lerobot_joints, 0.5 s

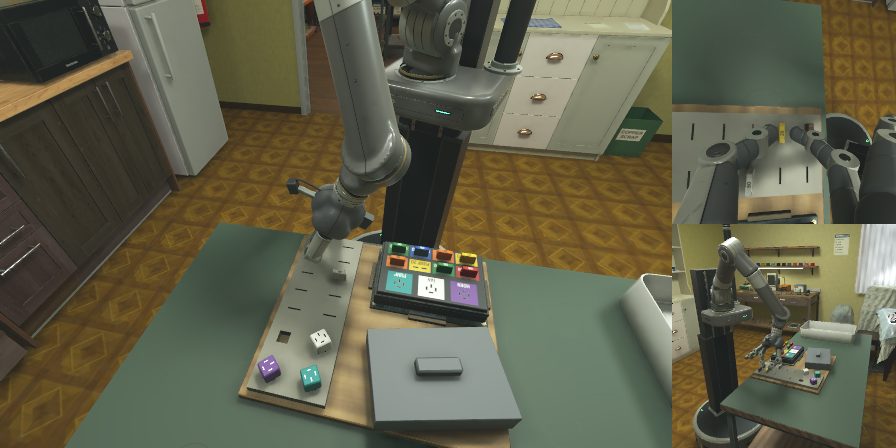R joints 20 47 37 120 -93 64 -143, 513 -29 72, 5 -44 -90, -95 -30 10, 14, tips 0 -20 175, 30 122 160, 0 18 178, -30 125 157. Torso joints 837. Base. Camera 898 282 580, -61 -41 -68, -54 84 -1
{"j1.pos": 20.2, "j2.pos": 47.1, "j3.pos": 36.9, "j4.pos": 120.4, "j5.pos": -93.2, "j6.pos": 64.4, "j7.pos": -143.2, "grip.pos": 9, "thumb_x.pos": 0.0, "thumb_y.pos": -19.7, "thumb_z.pos": 175.2, "index_x.pos": 30.3, "index_y.pos": 121.8, "index_z.pos": 159.6, "middle_x.pos": 0.0, "middle_y.pos": 17.9, "middle_z.pos": 177.8, "ring_x.pos": -30.3, "ring_y.pos": 124.5, "ring_z.pos": 157.1, "t1.pos": 836.8, "forward.pos": 0.0, "left.pos": 0.0, "turn_left.pos": 0.0}

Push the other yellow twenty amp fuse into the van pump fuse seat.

{"j1.pos": 19.2, "j2.pos": 49.1, "j3.pos": 35.7, "j4.pos": 120.0, "j5.pos": -95.4, "j6.pos": 63.7, "j7.pos": -140.7, "grip.pos": 7, "thumb_x.pos": 0.0, "thumb_y.pos": -16.7, "thumb_z.pos": 175.2, "index_x.pos": 30.3, "index_y.pos": 125.5, "index_z.pos": 156.0, "middle_x.pos": 0.0, "middle_y.pos": 13.9, "middle_z.pos": 177.8, "ring_x.pos": -30.3, "ring_y.pos": 124.5, "ring_z.pos": 157.2, "t1.pos": 836.6, "forward.pos": 0.0, "left.pos": 0.0, "turn_left.pos": 0.0}
